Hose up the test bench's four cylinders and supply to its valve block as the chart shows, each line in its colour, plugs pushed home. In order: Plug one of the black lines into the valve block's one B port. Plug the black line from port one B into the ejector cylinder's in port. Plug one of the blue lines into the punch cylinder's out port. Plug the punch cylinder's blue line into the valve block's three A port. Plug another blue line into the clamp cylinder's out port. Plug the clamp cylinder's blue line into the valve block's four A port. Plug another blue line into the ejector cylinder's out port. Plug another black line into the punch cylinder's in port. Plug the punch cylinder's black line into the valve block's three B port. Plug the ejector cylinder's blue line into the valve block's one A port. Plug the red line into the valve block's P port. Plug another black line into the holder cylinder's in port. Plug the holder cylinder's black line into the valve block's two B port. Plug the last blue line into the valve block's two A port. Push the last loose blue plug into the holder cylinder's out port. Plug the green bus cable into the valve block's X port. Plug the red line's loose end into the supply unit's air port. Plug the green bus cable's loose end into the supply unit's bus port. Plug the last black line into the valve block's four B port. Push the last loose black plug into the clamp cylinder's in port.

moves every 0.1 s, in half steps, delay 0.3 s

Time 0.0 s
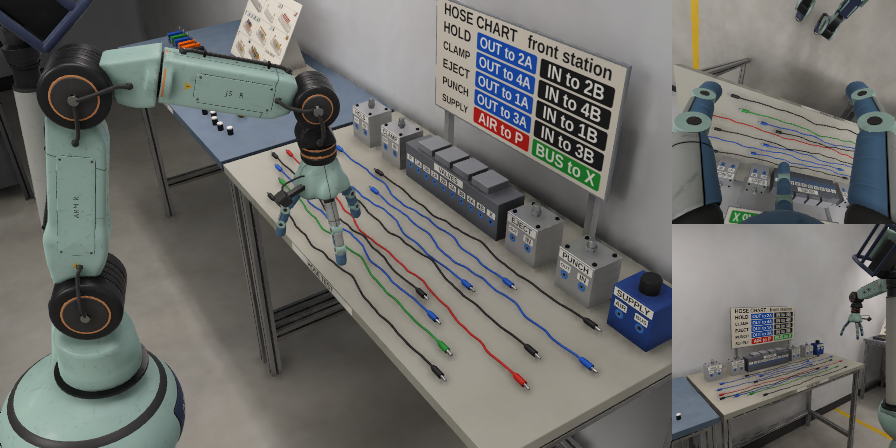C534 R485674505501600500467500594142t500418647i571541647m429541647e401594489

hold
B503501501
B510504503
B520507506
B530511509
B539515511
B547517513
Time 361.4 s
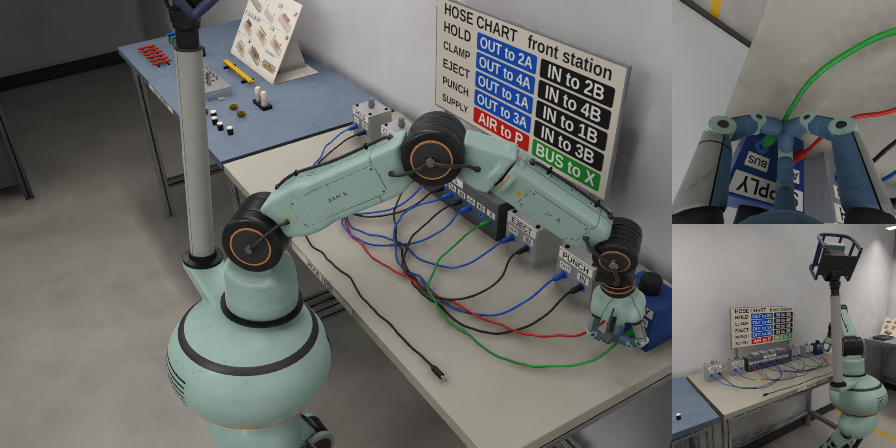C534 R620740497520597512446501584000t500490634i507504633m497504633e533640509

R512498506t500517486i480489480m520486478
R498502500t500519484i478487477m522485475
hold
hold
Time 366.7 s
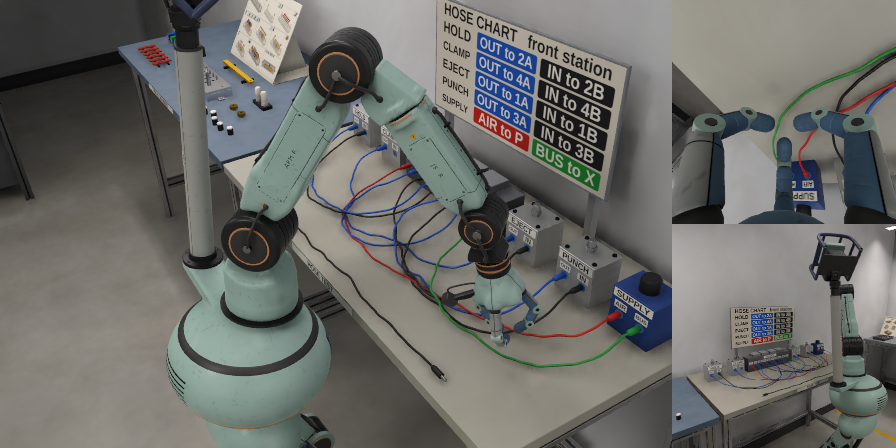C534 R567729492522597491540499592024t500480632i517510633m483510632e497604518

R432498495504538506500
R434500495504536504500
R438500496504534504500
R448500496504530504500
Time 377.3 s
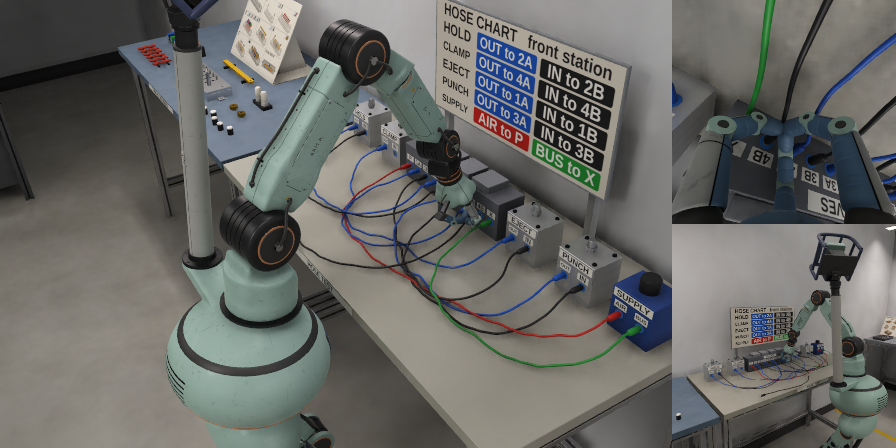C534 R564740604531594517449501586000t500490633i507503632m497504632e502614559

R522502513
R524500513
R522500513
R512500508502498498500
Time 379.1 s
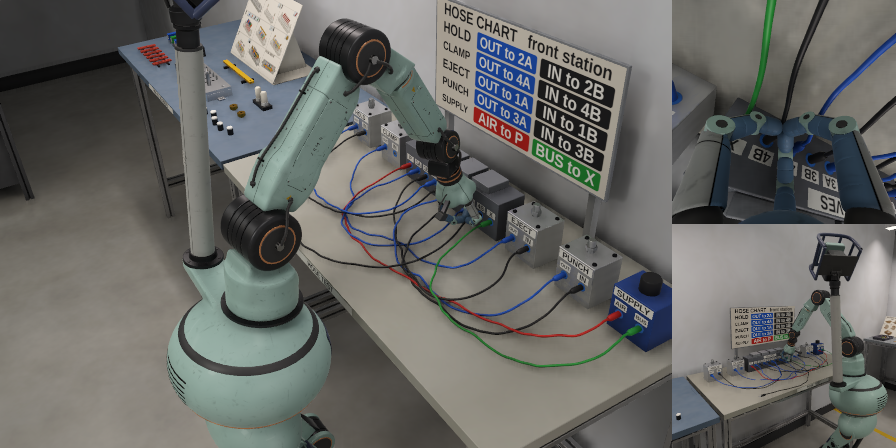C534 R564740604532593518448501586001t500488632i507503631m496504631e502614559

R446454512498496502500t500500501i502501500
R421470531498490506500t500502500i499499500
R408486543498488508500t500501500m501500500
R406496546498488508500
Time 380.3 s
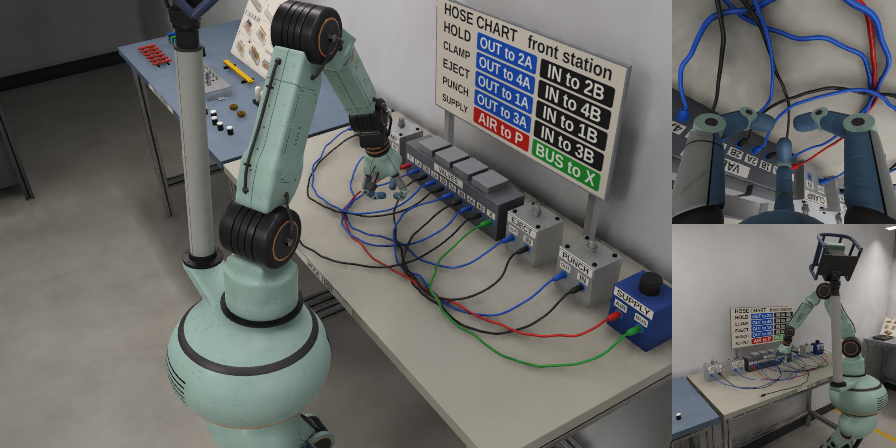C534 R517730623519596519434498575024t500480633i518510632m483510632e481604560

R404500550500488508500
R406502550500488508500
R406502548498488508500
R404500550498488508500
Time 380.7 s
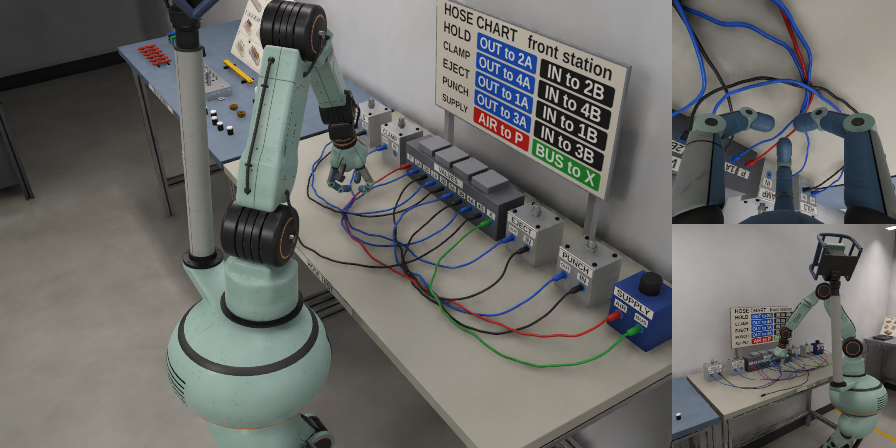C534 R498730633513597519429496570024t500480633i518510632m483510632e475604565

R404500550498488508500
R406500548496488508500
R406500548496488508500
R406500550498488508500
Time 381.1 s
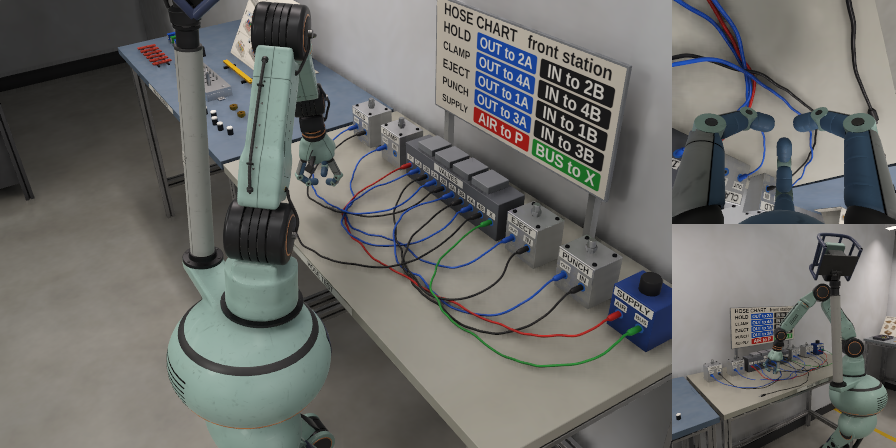C534 R474730645506598518422493563024t500480633i518510632m483510632e468606571

R406500550498488508500
R410502547498488508500
R426502539498490506500
R447500528498492504500
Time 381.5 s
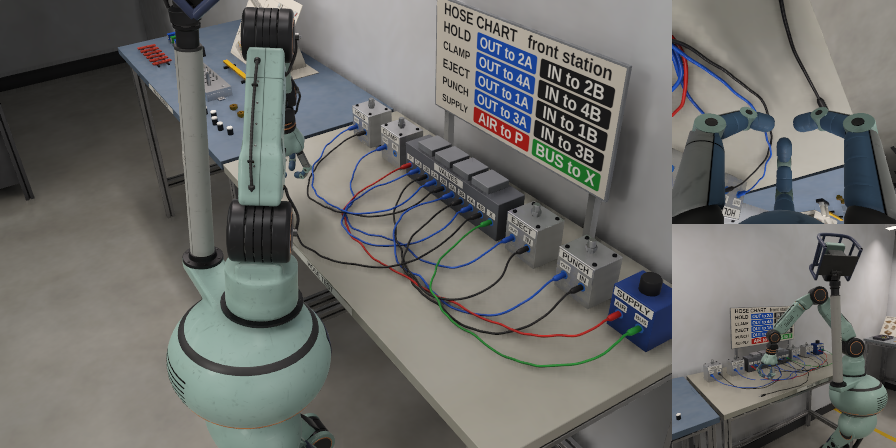C534 R453730656500599515417492556024t500480633i518510632m483510632e461611580

R471500515500496504500
hold
hold
hold
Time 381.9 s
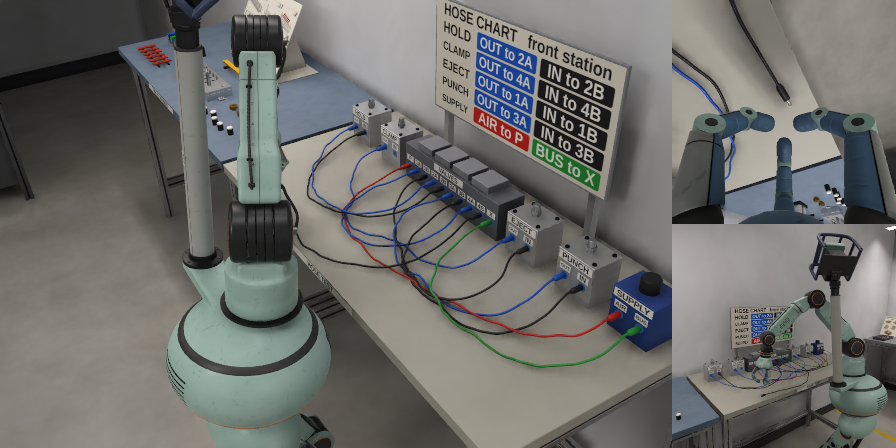C534 R438730663496599512414490550024t500480633i518510632m483510632e455616586

hold
hold
R506520490
R515542483500502500500
R519556477
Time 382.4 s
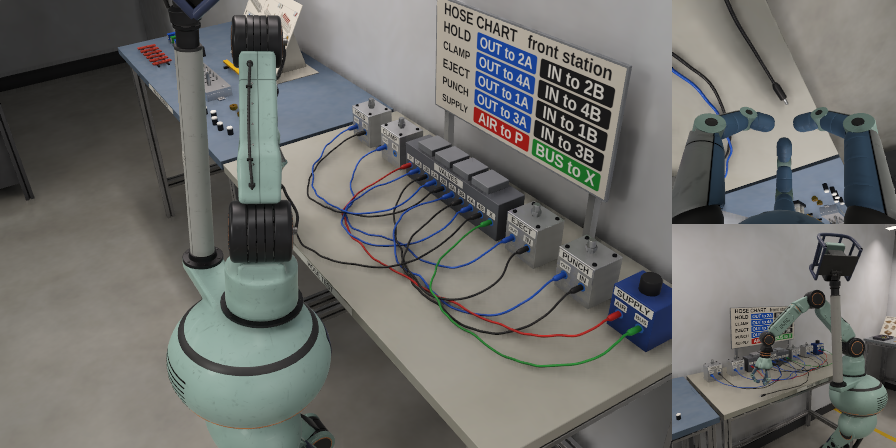C534 R438730663495599513414489550024t500480633i518510632m483510632e454616587

R519560477500502500500
R515552483
R508540490
R504534494
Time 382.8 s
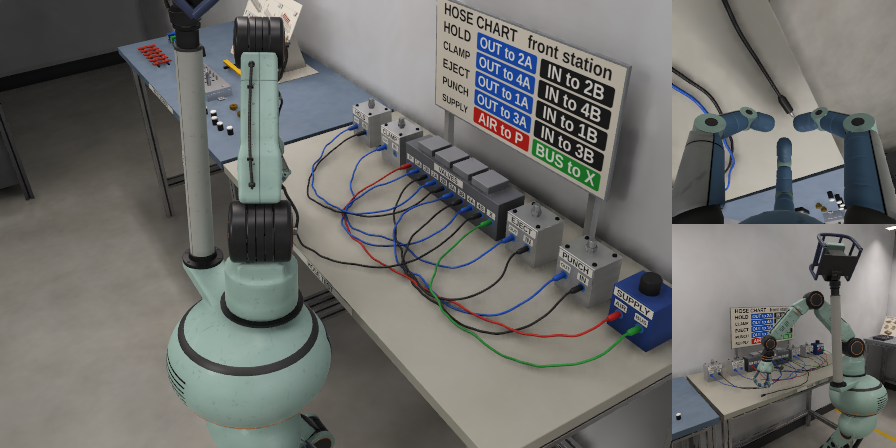C534 R440738660495599513415489551024t500480633i518510632m483510632e455618589

R500530498
R500518500
R500506500
hold
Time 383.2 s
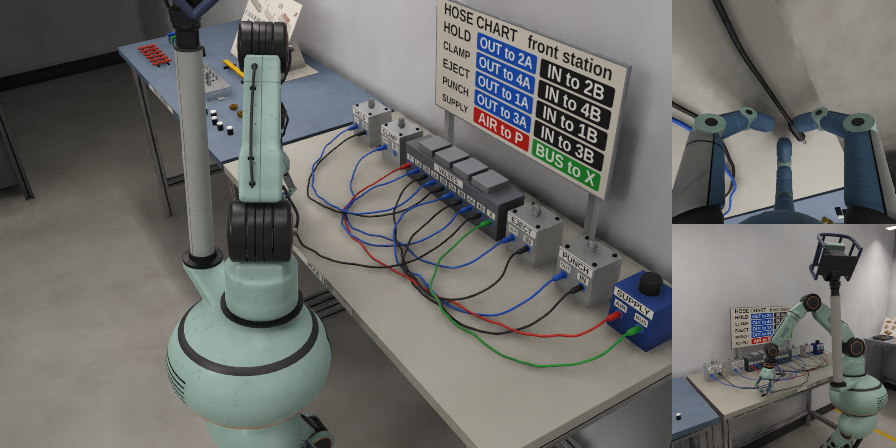C534 R443748657495599513415489551024t500480633i518510632m483510632e456621592

hold
R498502498t500504500i496498500m504497500
R496502498502502500500
R496502498t500503501i496498500m504497500
R496502498t500503501i496498500m504498500
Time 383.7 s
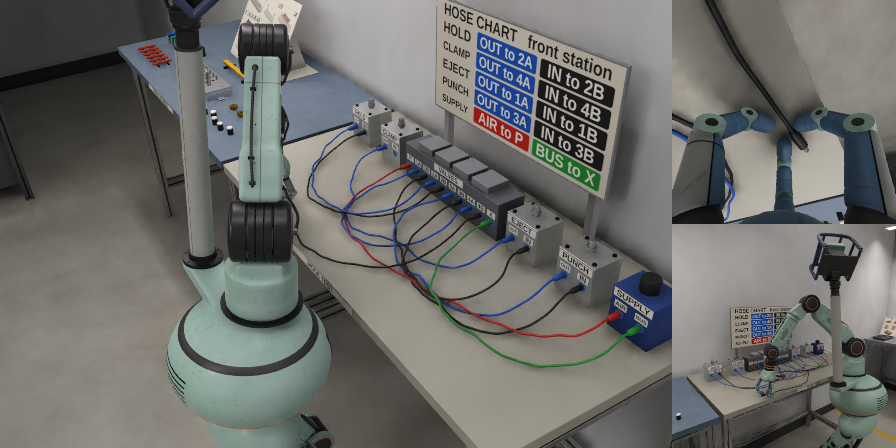C534 R443750657495599513415489551023t500481632i517510632m483510632e456622593

Rt500503501i496498500m504498500
R498502500t500503501i496497500m504498500
R498502500t500503501i496497500m504498500
Rt500504501i495497500m505498500
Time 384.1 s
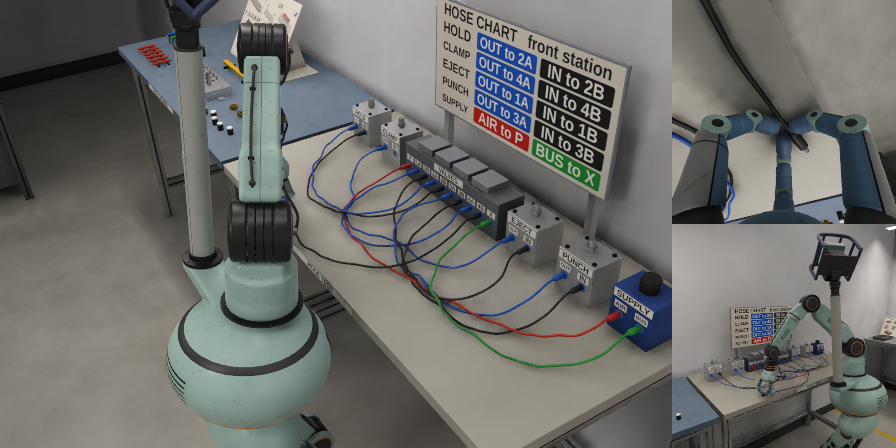C534 R442750657495599514415489552013t500486632i513508633m487507633e456622593

Rt500504500i495497499
Rt500505500i499499499m505498500
Rt500500499m506498499
R500502502m506498499
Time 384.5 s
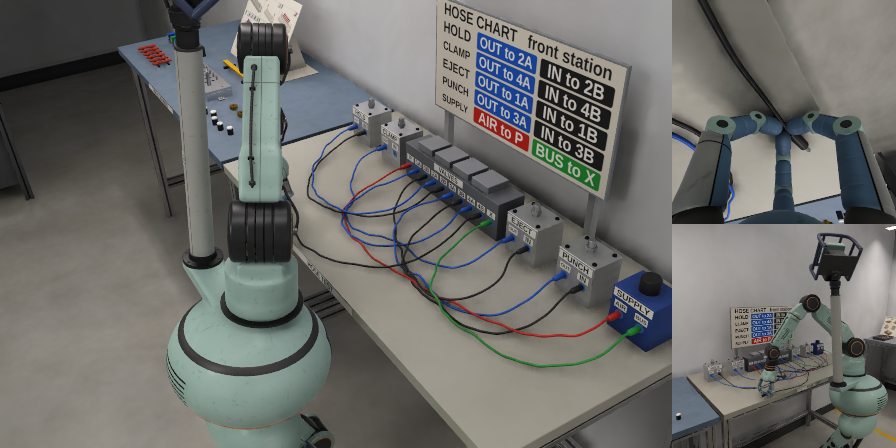C534 R442750656495599514415489552005t500490633i510507634m491504633e456622593

R500482502m507498499
R502460502t500501499m503500498
R504450502t500504498i494497496m505498496
R504456502m505498495
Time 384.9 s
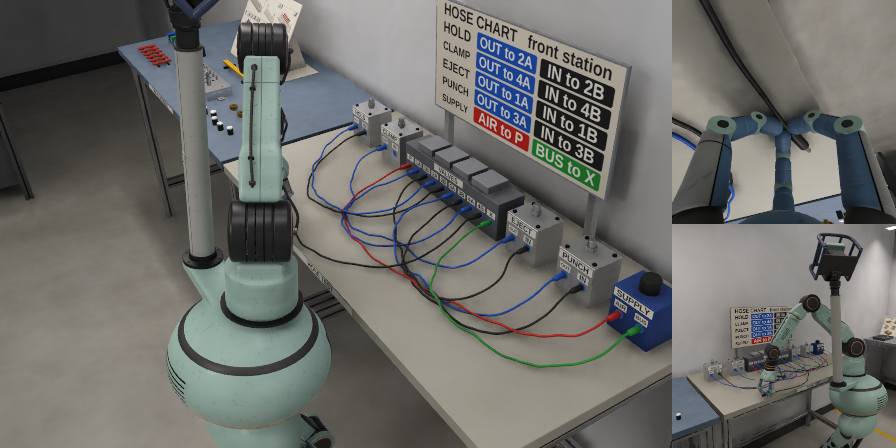C534 R442749657495599513415489552004t500489633i512507634m494502634e456622593

R500474502
Rt500502499i495498497m504499497
R500500500
hold
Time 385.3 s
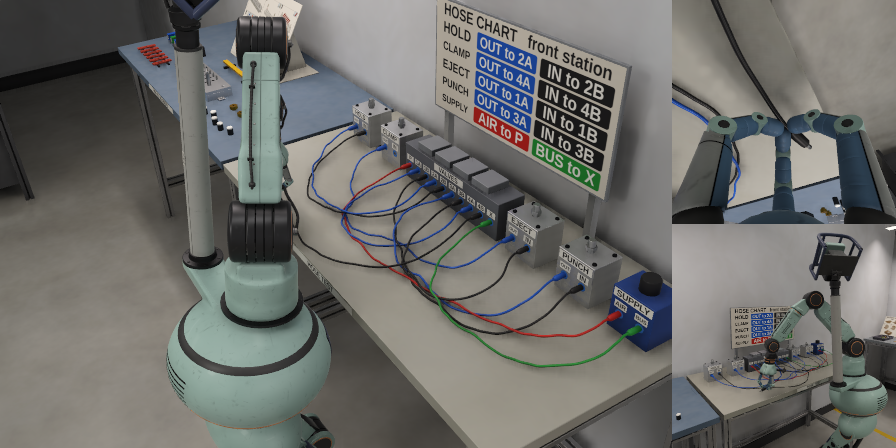C534 R443740657495599514415488552002t500491632i512506634m495502634e457617588

hold
hold
hold
hold
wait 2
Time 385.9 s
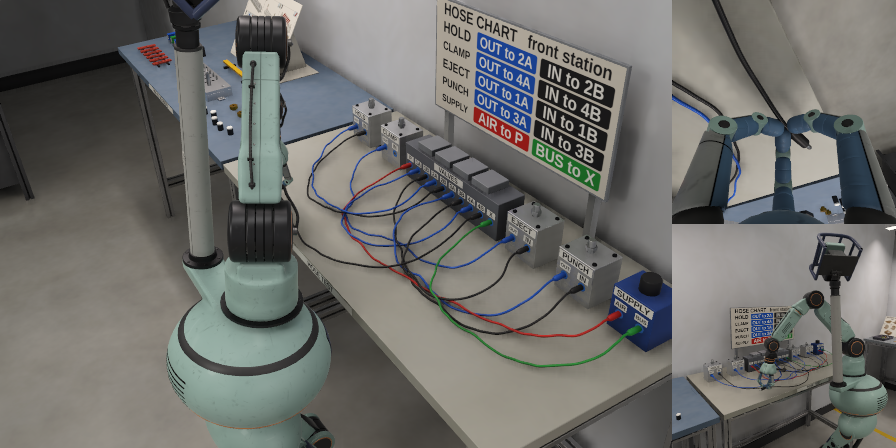C534 R442739657495599514415488552002t500491632i512506634m495502634e457617587

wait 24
R523496519500506500500i494497496m505498496
R549492538500516500500t500504497i491495494m508497494
R568488553500524500500t500505497i490495493m509496493
R578484563500526500500
R583484567500528500500t500505497
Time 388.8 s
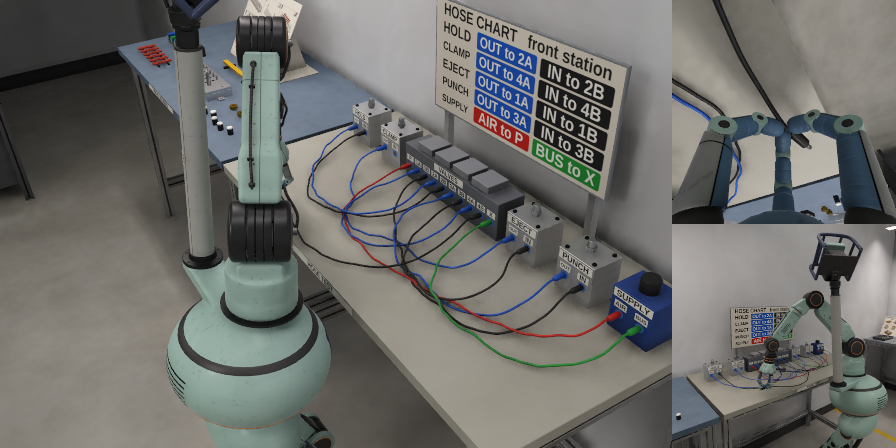C534 R444739659495599514416488554002t500491632i512506634m495502633e457617588

R585484567502530498500t500506496i488494492m511496492
R585484567502530498500t500507495i487493490m513495490
R583486567502528500500t500509494i485492489m514494488
R585486567502528500500t500507495i487493491m513495490
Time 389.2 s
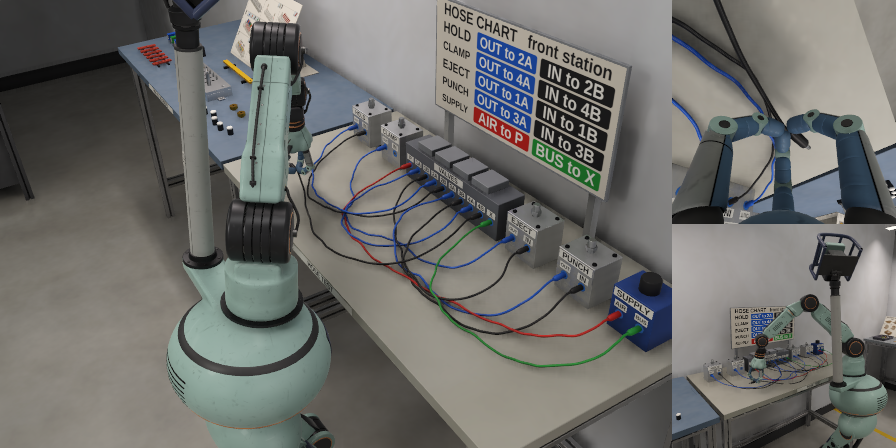C534 R458736670497599514427488567002t500492632i511506633m495501633e464623593

R588486561502530498500t500509494i485493489m514494488
R584490545502532498500t500510493i484492488m516493487
R573498525502534498500t500509494i485493489m514494488
R548500510502536498500t500509493i485492488m515493487
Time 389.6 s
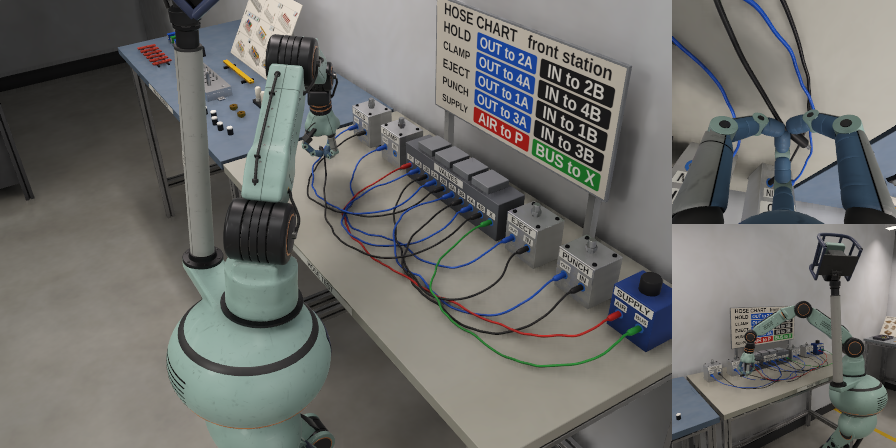C534 R480732687500599515445488583001t500492632i511505633m495501633e471633600

R524502499500538500500t500506496i489495493m511496492
R512502494500538500500t500505497i490496494m510497494
R512504494502538498500m510496493
R512502492502538498500
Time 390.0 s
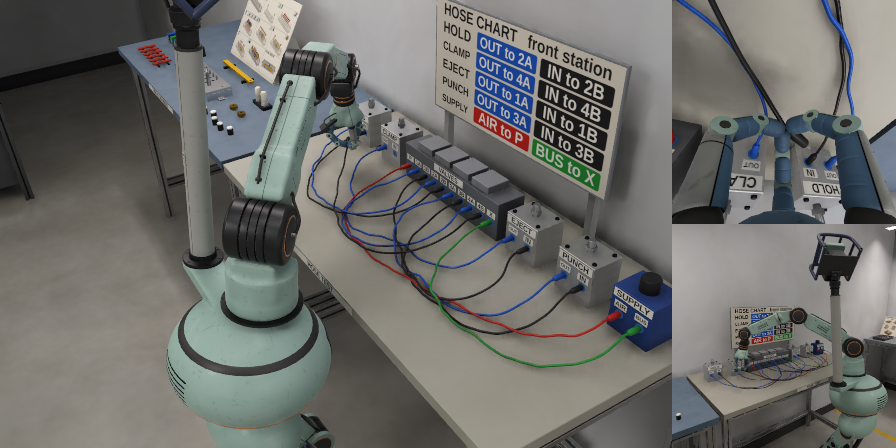C534 R495731693505599515469487594001t500492632i511505633m494501633e476641604

R510502490500538500500
R510504488500538500500
R510506488500538500500
R513506486500538500500
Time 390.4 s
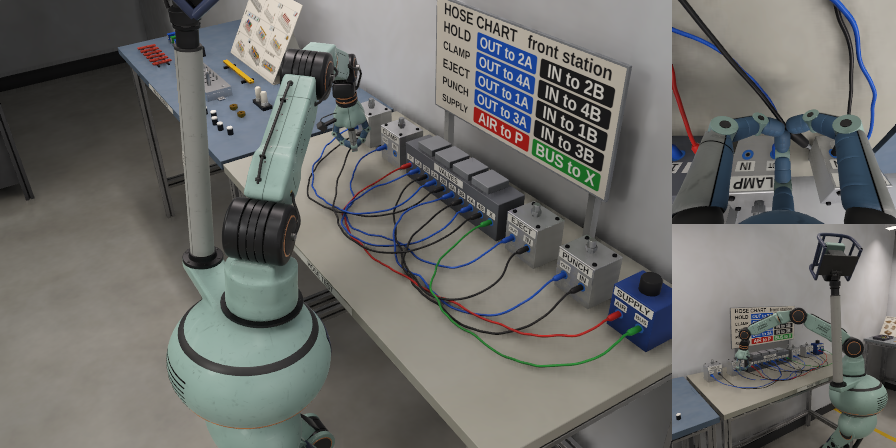C534 R498732692509599514498487599001t500492632i511505634m494501633e476641603

R513506482500538500500
R513506484502536500500
R515506487502536498500
R514508489500538498500
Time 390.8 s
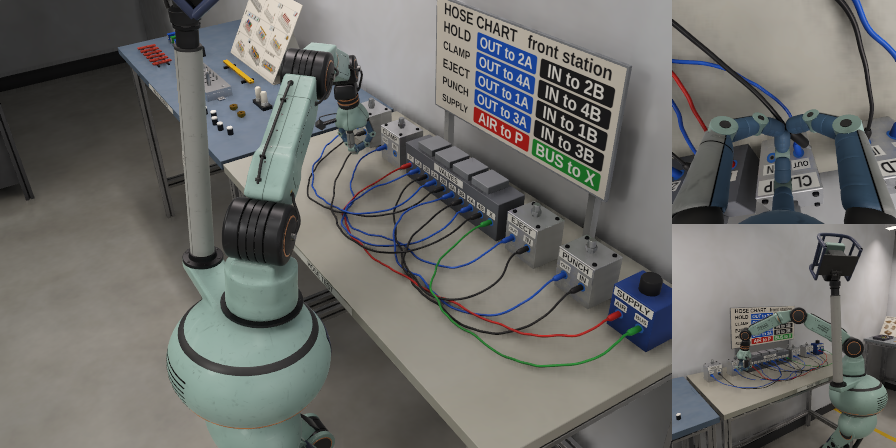C534 R501733689512599510527487595001t500492632i511505634m494501633e477641603

R514508489500536500500
R520510491500528500500
R526514491500522500500
R532518493
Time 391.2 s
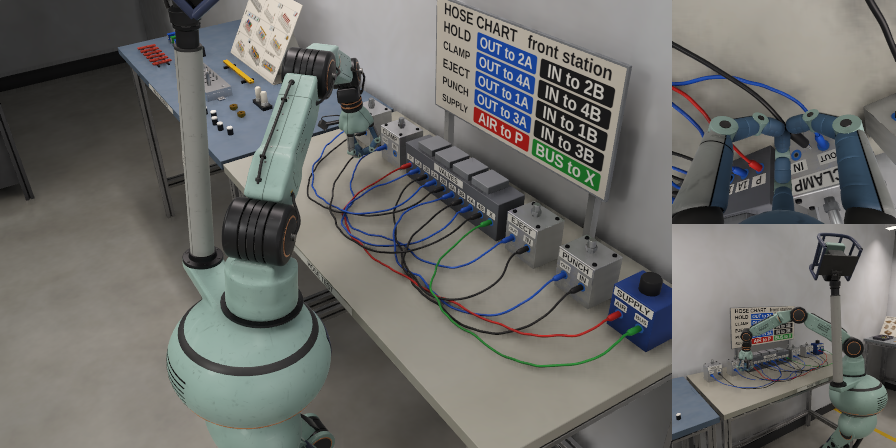C534 R504734686515599508550485586001t500492632i511505634m494501633e478641603

R536522495
R522514499500500500500
R508504500
hold
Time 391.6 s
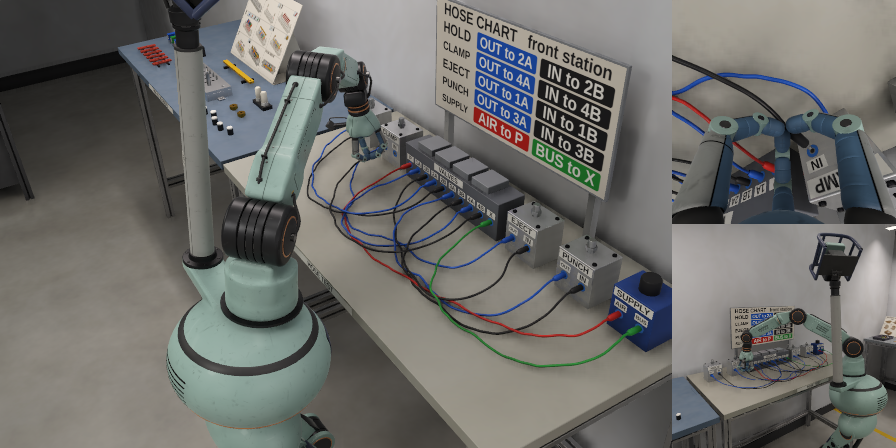C534 R510737684516599505566486574001t500492632i511505634m494501633e480643603

hold
R502500502
R506498504500496500500
R510498504500494502500
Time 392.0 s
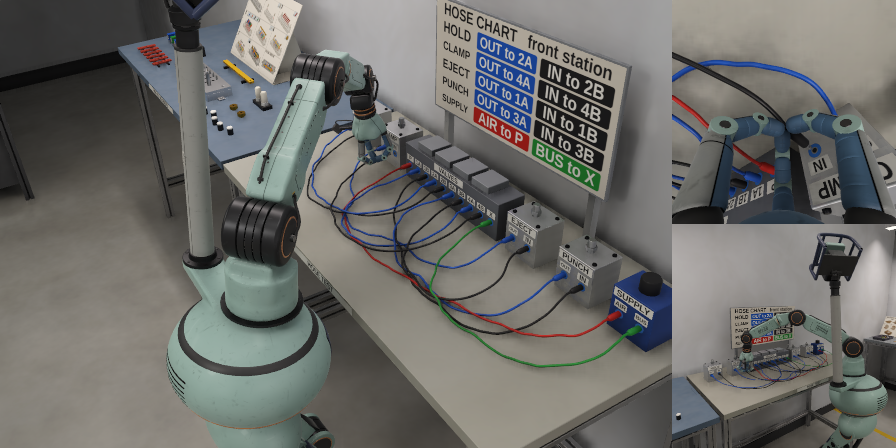C534 R513739684516599505566486574001t500492632i511505634m494501633e482645603

R510500504500496502500
R510502504
R510504502
R510504502
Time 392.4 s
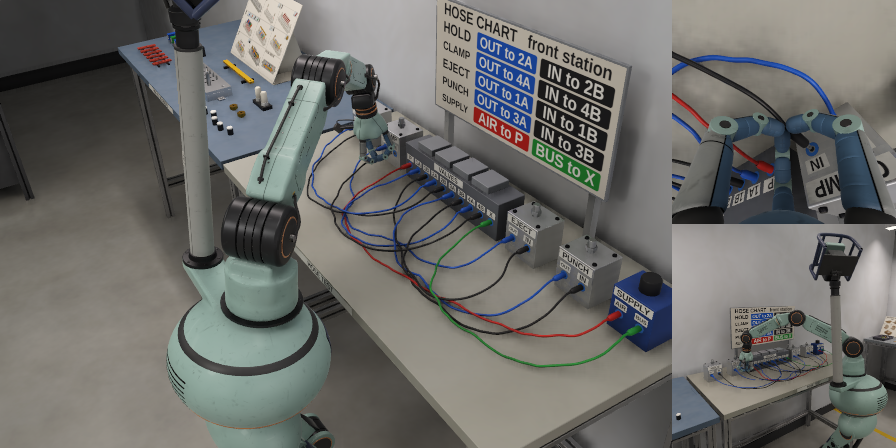C534 R514739685515599505564486575001t500492632i511505634m494501633e483645604

R510504502
R508502502
R508498504
R510498506t500506496i489495493m511496492
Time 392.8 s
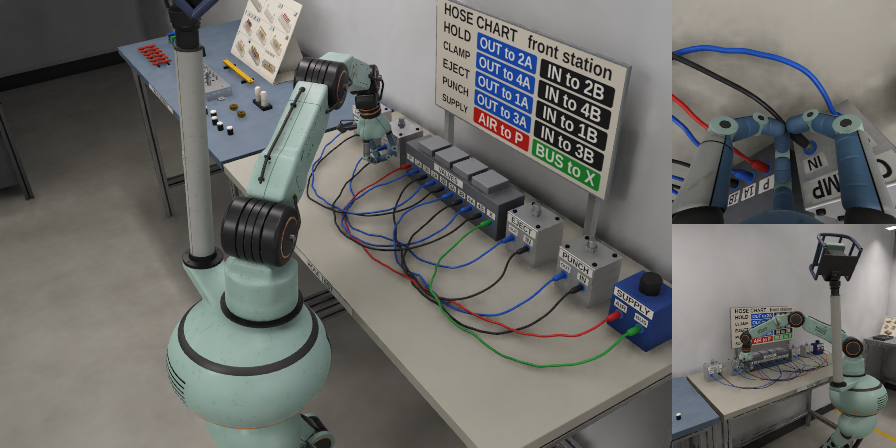C534 R516740685515599505564486576001t500492632i511505634m494501633e484647604

R512500506t500507495i487494491m513495490
R500500500t500509493i485494489m514495488
Rt500510493i485494489m515495488
hold
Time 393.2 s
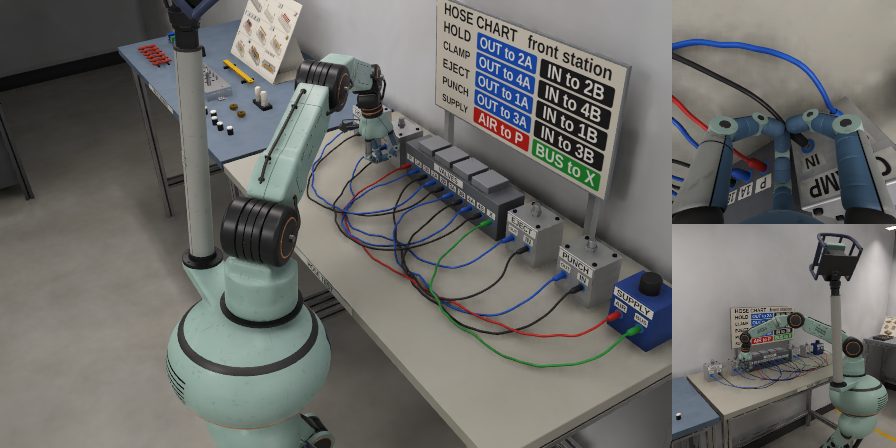C534 R517740686515599505564486576001t500492633i511504633m494501633e484649605

hold
Rm515494488
hold
Rt500511492i483493487m517493486
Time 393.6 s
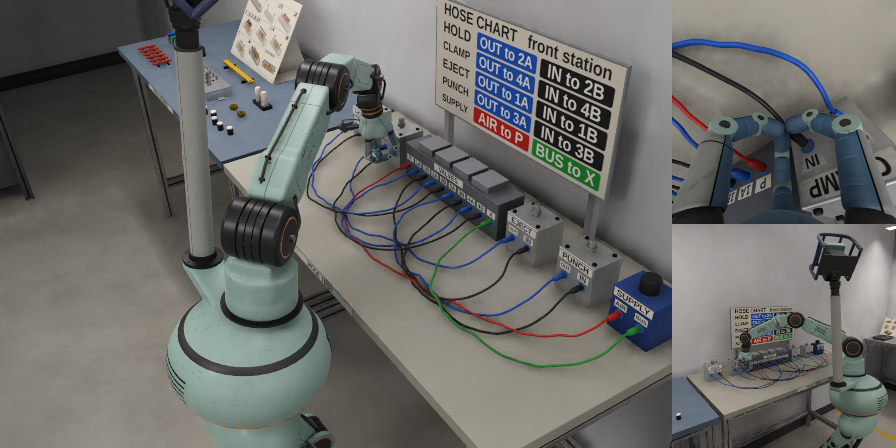C534 R517740686515599505564486576001t500492632i511504633m494500633e484649605

R506500500504498492500t500517486i476488477m523489476
R510502500509496480500t500522480i471485467m529486465
R512500502513496476500
R512500506513496476500i471486468
R514500509509496482500
R520498511
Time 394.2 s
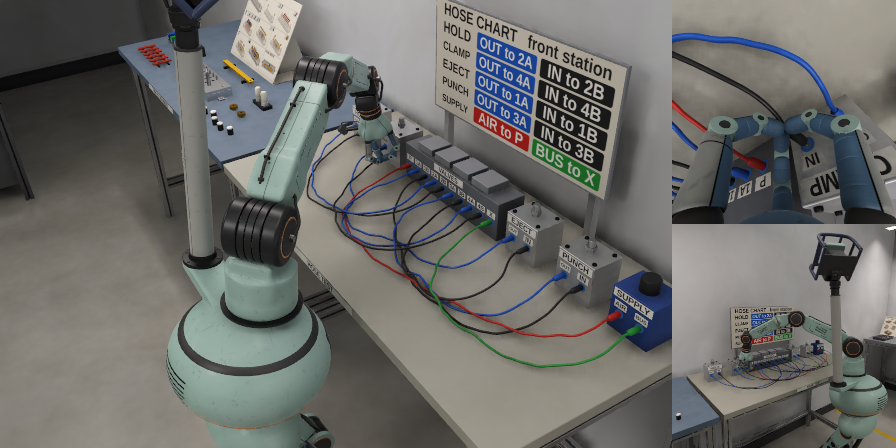C534 R518740686522597509562480576000t500492632i510503633m494500633e483646604

R524498511
R526500513
R526502513
R528498513i471488469
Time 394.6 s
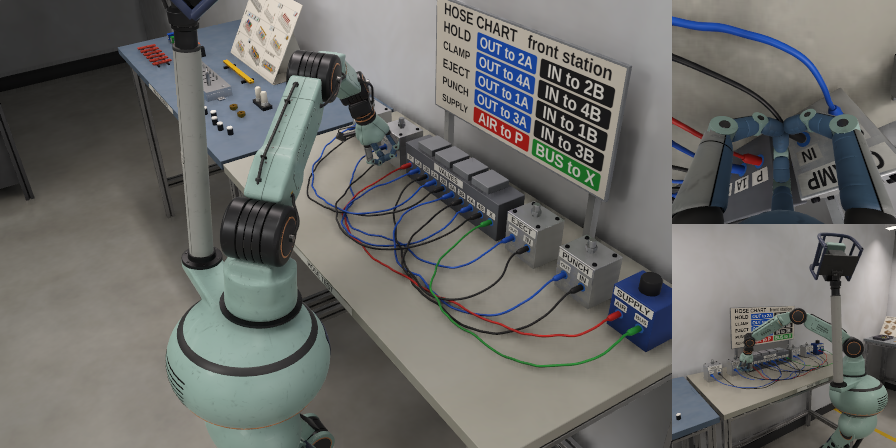C534 R519740687533593515556468576000t500492632i510502632m494499633e481642602

hold
R524500513m529490467
R524498511i471490470
R526496509
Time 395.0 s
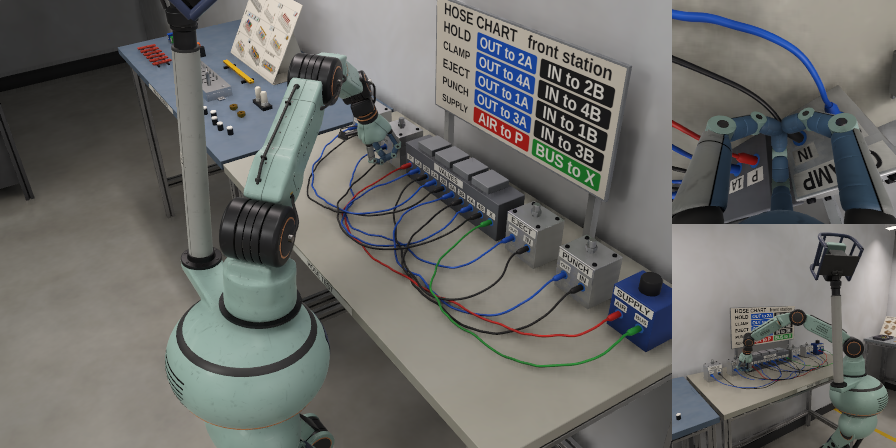C534 R521740688533593515556468576002t500490632i510500632m494497632e481644603

R528498507
R528500505
R528502507
R526504509
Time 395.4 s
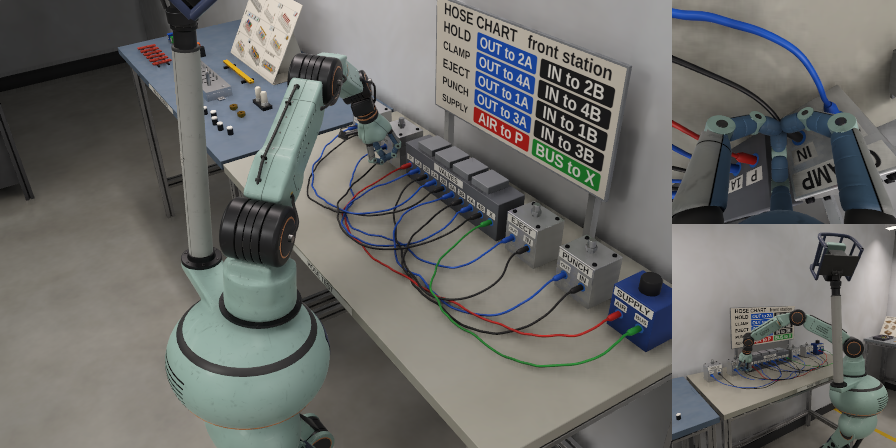C534 R521740688533593515556468576002t500489632i510499632m494496632e482644603

R524502511
R524500513
R524500511
R524500507
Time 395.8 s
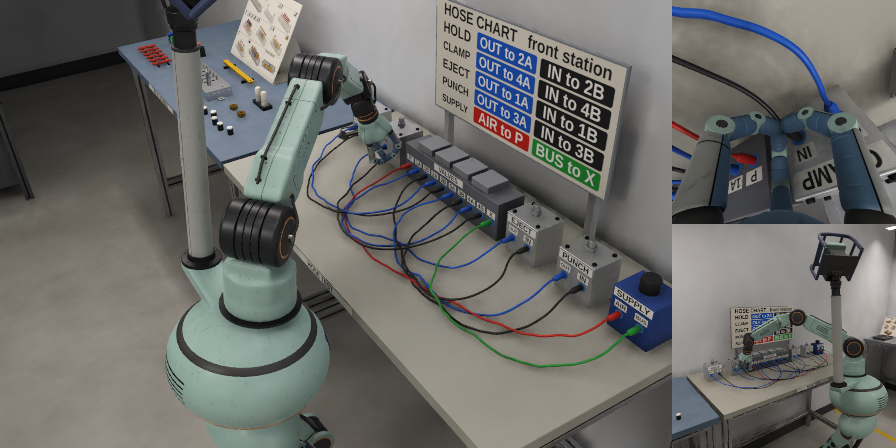C534 R521740688533593515556468576003t500489632i511499632m494496632e482644603

R518500503
R508500496
R500498494
R494498492
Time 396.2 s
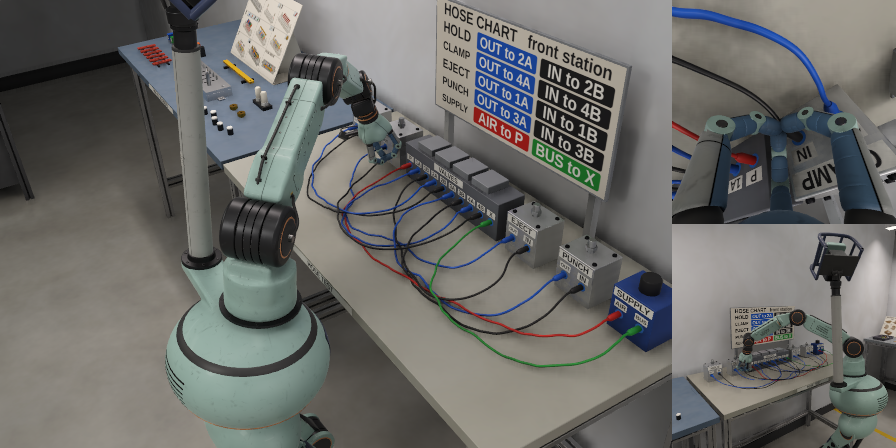C534 R521740688533593515556468576003t500489632i511499632m494496632e482644603

R496500494
R498500496i471488469m529488466
Rt500522480
hold
